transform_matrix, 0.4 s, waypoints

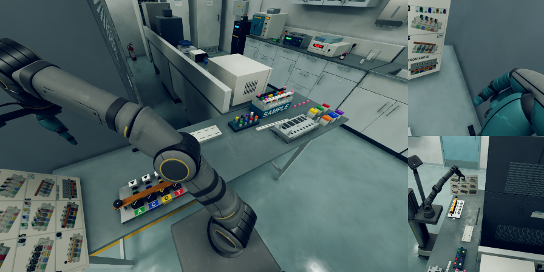R 422 348 394, -13 -7 -99, 84 52 -15, 32, tips 13 8 104, 13 70 105, 5 36 62. Base. Camera 11 123 677, 62 -32 -72, -45 -89 0
matrix: -0.521 0.843 -0.133 0.422 0.853 0.517 -0.070 0.348 0.010 -0.150 -0.989 0.394; gripper: 0.032; thumb: 0.013 0.008 0.104; index: 0.013 0.070 0.105; middle: 0.005 0.036 0.062
base: 0.000 0.000 0.000

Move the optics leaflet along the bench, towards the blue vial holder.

matrix: -0.511 0.849 -0.136 0.422 0.860 0.507 -0.066 0.346 0.013 -0.150 -0.989 0.395; gripper: 0.033
base: 0.001 0.042 0.000
